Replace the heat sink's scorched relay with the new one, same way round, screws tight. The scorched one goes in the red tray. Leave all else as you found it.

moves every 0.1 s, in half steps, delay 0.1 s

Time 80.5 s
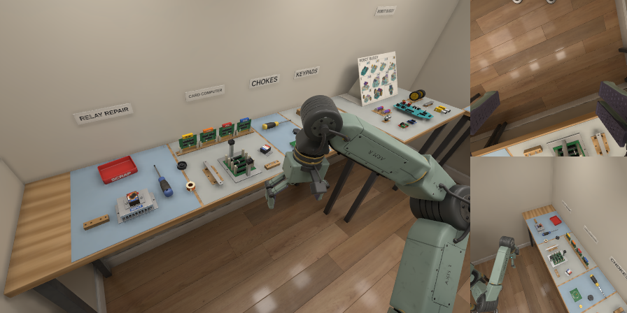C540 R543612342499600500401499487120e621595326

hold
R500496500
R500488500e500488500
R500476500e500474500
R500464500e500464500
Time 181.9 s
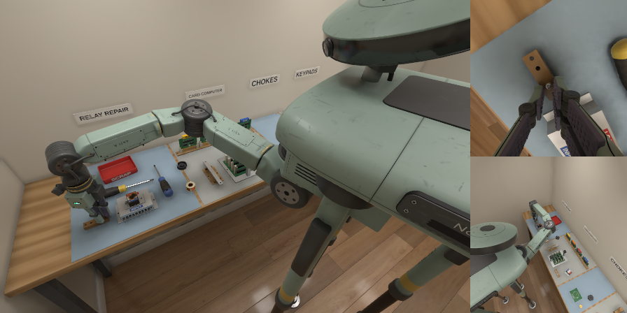C540 R397651354500600501500499600012e473588403

R500464500
R501446501500496500500
R510442507500480500500
R519448513500464500500
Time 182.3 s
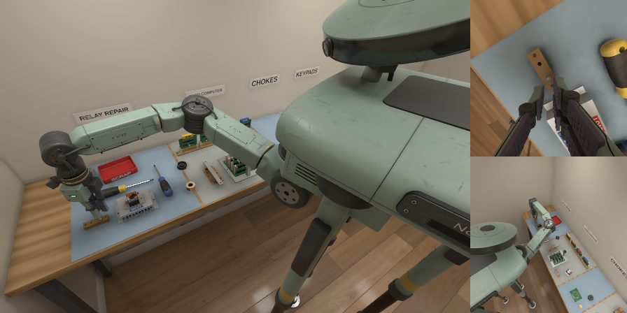C540 R398642354499600501496499600012e474584403

R527468518499444499500
R534486522500426497500
R538498526501418499500
R540502525499418499500
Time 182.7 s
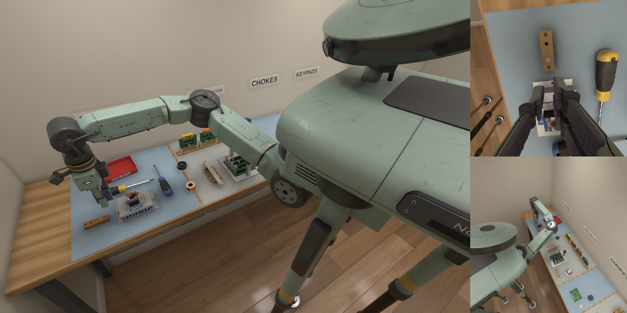C540 R404636359499600501452499588012e478582408

R536506524499426499500
R527510518500444497500
R516512510501466499500
R507512504500482500500
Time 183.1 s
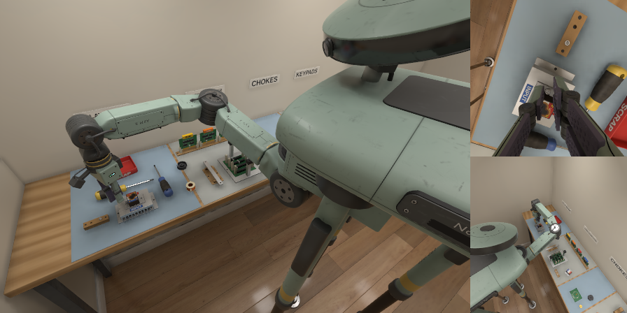C540 R411637363500600500416500554012e484584415

hold
R500502500
hold
hold
R500506500
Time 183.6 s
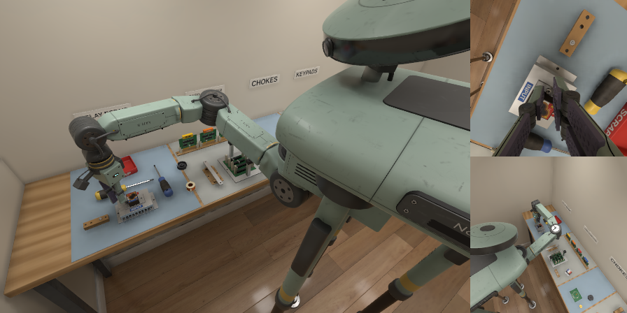C540 R412639363499600500413499550012e485585416

R500514500
R501524501
R501530501
R501526501
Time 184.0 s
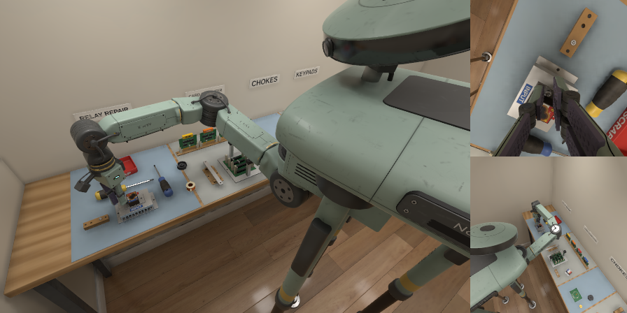C540 R412642363499600500413499550012e485587417

R501514504
R501506504
hold
hold
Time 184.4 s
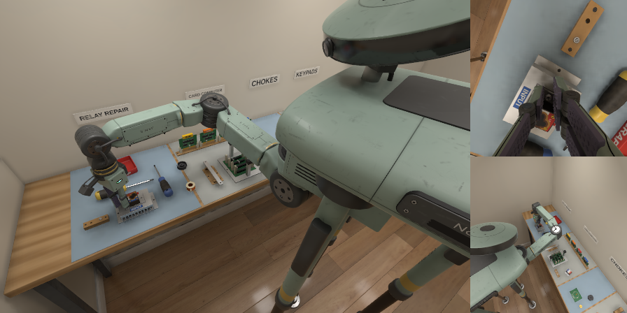C540 R412645364499600500413499550012e485588418

R500500500500500500496
hold
hold
hold
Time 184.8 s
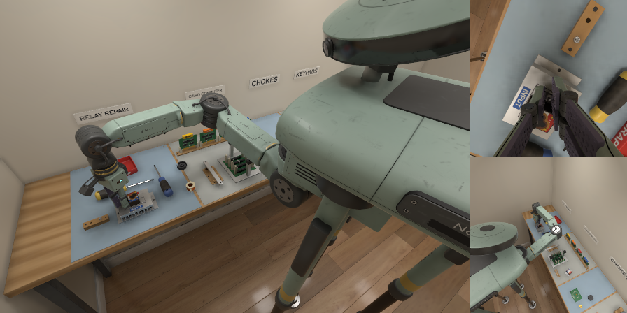C540 R412646364499600500413500550009e485588418

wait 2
R500498500
R500494500
R500486500
R499474499
R491456494
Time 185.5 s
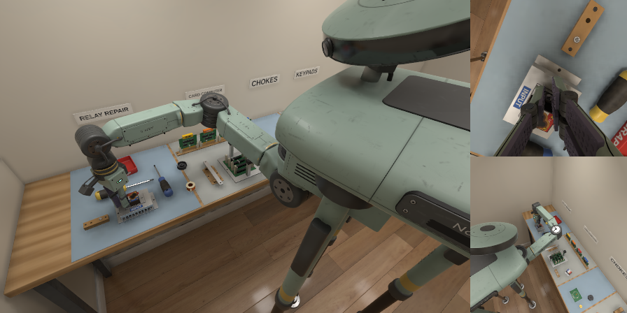C540 R412645364500600500413500550009e485588418

R480452486
R457464472
R456480471
hold
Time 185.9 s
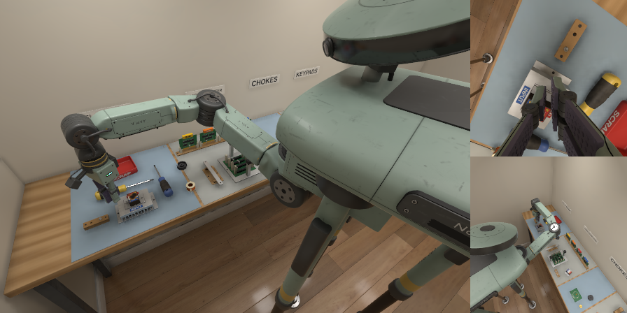C540 R407635361499600500413500550007e481584412

R496500499
R500500503
hold
R500500500500500500506
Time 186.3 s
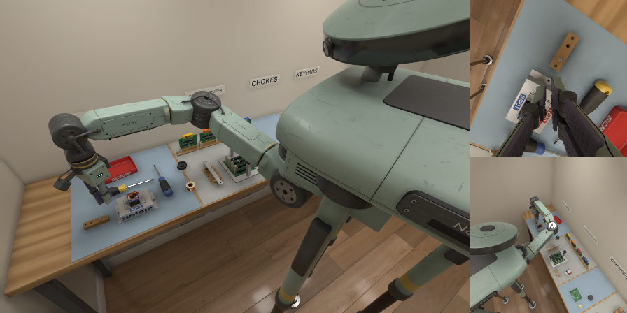C540 R404635359500600500413500550007e479584409

R506502503
R513508507
R524514515
R531518519
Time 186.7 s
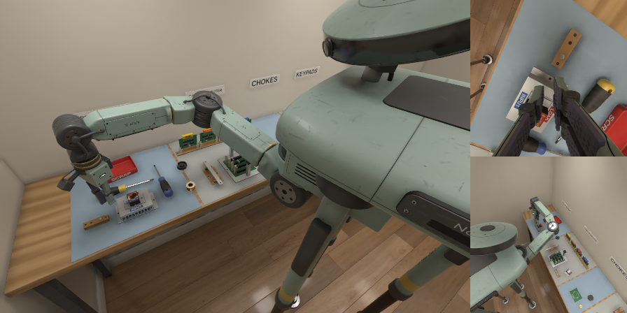C540 R406636360499600500413499550013e480584411

R528516517
R520510511
R510504504
hold
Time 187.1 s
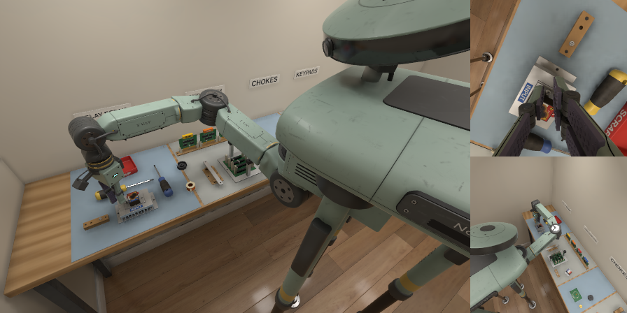C540 R412639363499600500413499550013e485585416

hold
R500506500
R500514500
R500524500
R501528501
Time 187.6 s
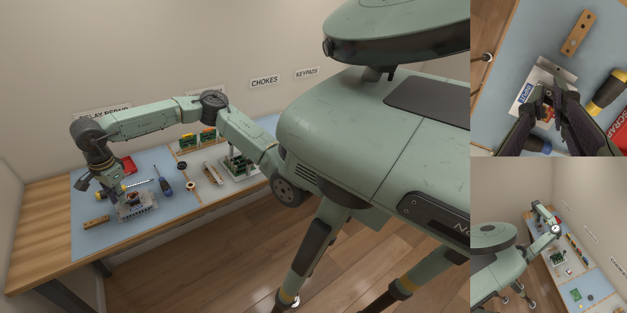C540 R412640363500600500413500550013e485586416

R501524504
R501516504
hold
hold
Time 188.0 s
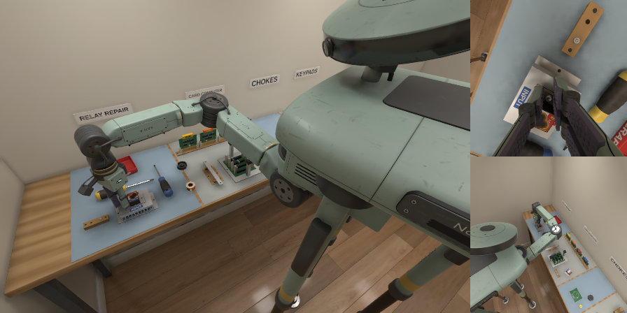C540 R412645364500600500413500550013e485588417

R500500500500498500496
hold
R500500500500500500500
hold
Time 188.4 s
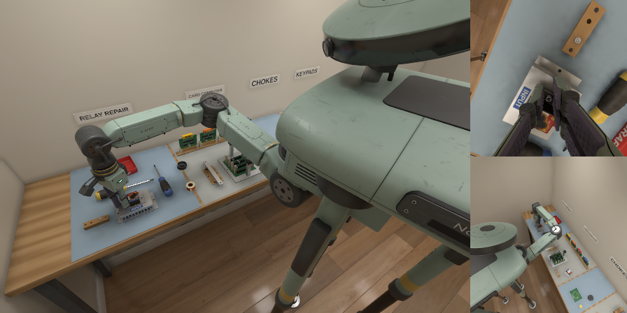C540 R412646364500600500413500549009e485588417

R500500500500500500497
hold
hold
hold
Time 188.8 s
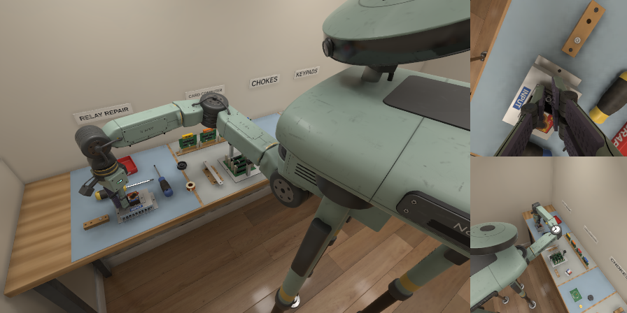C540 R412646364500600500413500549008e485588417

R500500500500498500500
R500498500500496500500
R500498500500492500500
R501498499500490500500
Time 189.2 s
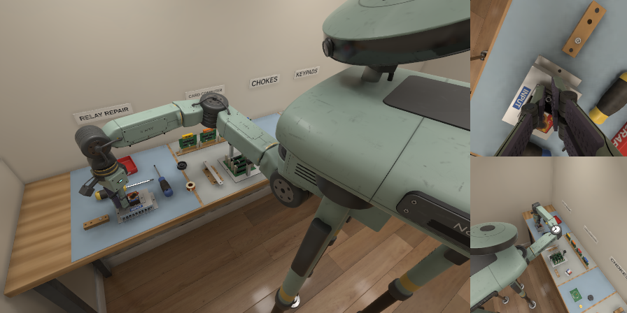C540 R412646364500600500412500548007e485588417

R501498499500488500500
R501498499500488500500
R500496500500488500500
R500496500500490500500
